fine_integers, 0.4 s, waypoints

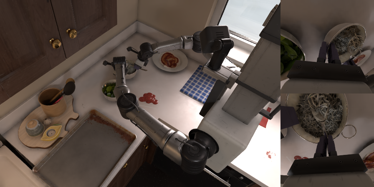R 653 -178 1000, 31 6 -95, 35 -94 6, 9. L 700 -72 980, 23 -32 -92, 17 -92 36, 10. Base. Camera 40 642 1996, 35 -51 -78, -77 -63 7
65290,-17757,99970,-30480,-5637,-5049,878,70018,-7183,97959,27643,2934,2824,1020,0,0,0

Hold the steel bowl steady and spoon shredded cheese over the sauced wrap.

64415,-17342,100856,-29107,-5161,-7673,34,70038,-7233,97932,27591,2923,2814,869,2,-12,-2
